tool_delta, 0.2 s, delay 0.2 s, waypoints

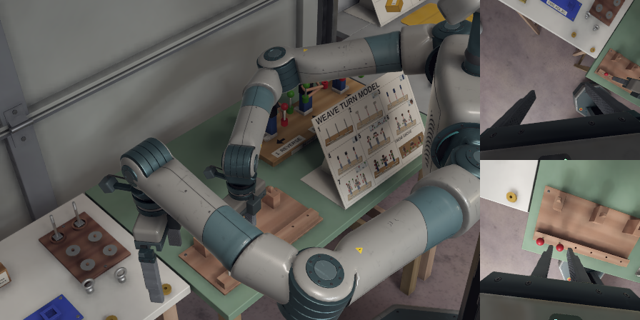R -47 1246 1152, 0 100 0, 61 0 79, 36. L -186 977 841, 0 100 0, 17 0 99, 128. Base. Camera 1357, -3 65 76, 100 5 0

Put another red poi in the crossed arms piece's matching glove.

R500501522 L500500500500500500500 B500500500
